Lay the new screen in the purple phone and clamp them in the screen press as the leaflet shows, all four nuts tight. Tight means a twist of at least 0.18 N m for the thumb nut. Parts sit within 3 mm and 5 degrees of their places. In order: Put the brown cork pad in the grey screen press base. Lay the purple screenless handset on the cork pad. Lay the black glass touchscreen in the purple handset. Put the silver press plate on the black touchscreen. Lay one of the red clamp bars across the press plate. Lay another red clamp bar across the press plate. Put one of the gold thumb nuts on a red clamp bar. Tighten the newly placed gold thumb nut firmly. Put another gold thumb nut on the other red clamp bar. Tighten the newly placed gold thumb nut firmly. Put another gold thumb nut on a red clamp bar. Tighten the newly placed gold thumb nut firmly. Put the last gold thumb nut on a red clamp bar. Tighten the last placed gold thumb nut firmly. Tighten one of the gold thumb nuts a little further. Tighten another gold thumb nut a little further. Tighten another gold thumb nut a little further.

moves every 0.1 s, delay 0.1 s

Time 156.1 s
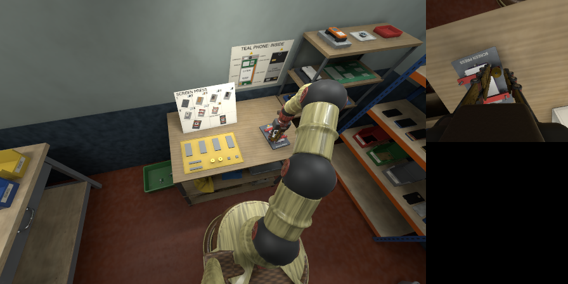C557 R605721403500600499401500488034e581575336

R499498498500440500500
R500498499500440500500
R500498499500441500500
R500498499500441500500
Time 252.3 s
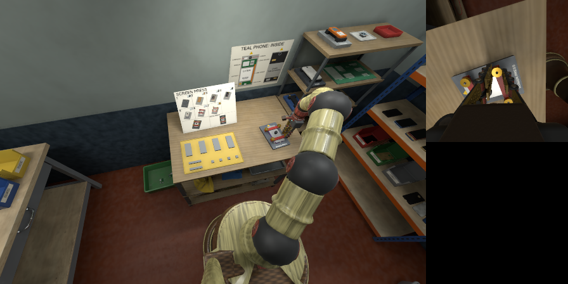C557 R630721411500600499501499400024e593586338

Re504501505
R500498498
hold
hold
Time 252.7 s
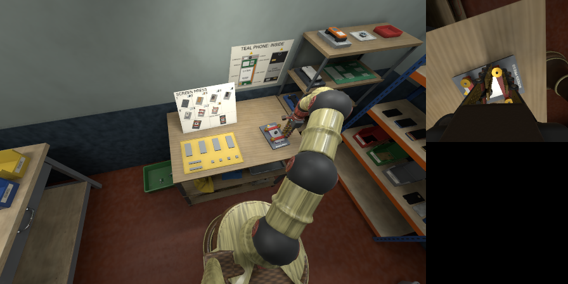C557 R630721411500600499501499400024e593585339

R500498498500523500500
R500498498500545500500
R500498498500557500500
R500498498500555500500
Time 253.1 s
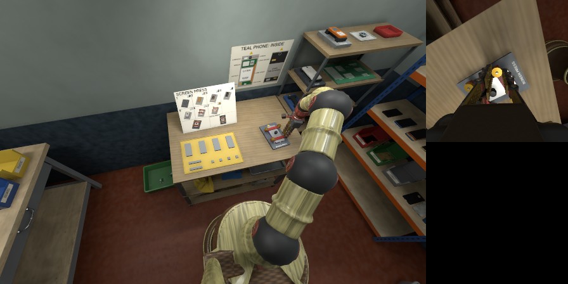C557 R630721411500600499474499404024e593586338

R500498498500538499500
hold
hold
R499498499500501500500
